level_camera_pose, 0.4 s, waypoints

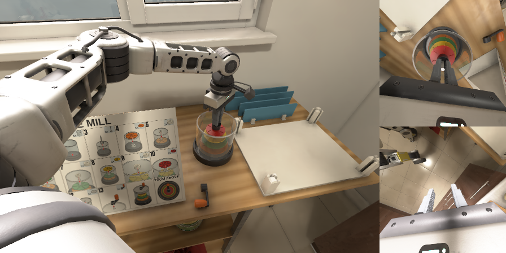R 380 216 34, 0 100 0, 56 0 83, 41. L 94 403 462, 0 100 0, -64 0 -77, 10. Base. Head 34 43. Camera 1354, 0 68 73, 100 0 0
R595554259500600500556500583041 L524601365500600500436500423010 B500500500 E500500

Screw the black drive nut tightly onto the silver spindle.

L523603365500600500400500507000
